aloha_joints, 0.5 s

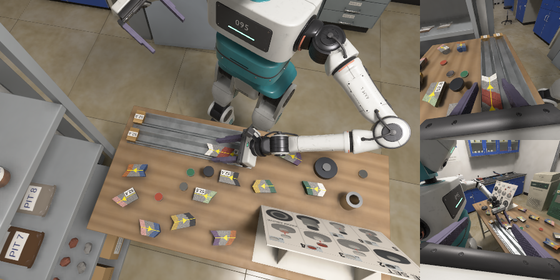R joints 19 58 21 125 -45 90 -16, 293 -187 354, 1 92 -40, 96 -11 -25, 128. L joints 72 68 -104 122 -98 18 -19, 415 110 40, 32 -71 -63, -91 -42 0, 68. Torso joints 394. Base. Camera 725 333 1032, -30 -25 -92, -61 79 -2
[1.257, 1.185, -1.822, 2.128, -1.703, 0.307, -0.328, 0.53, 0.337, 1.007, 0.374, 2.188, -0.787, 1.575, -0.284, 1.00, 0.394, 0.000, 0.000, 0.000]

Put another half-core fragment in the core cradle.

[1.328, 1.110, -1.763, 2.115, -1.857, 0.381, -0.033, 0.53, 0.335, 1.006, 0.374, 2.188, -0.788, 1.576, -0.286, 1.00, 0.395, 0.000, 0.000, 0.000]
